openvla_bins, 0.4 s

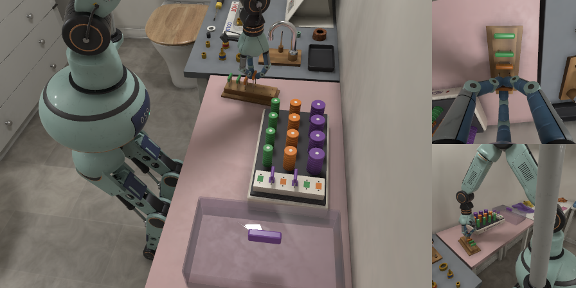R 116 -221 1179, 6 68 73, 77 -50 40, 4, tips 0 -9 145, 6 2 145, -14 7 146. Base. Camera 814, -7 -67 -74

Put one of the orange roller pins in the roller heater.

129 116 67 130 145 148 0 128 128 128 128 128 128 128 128 128 128 128 128
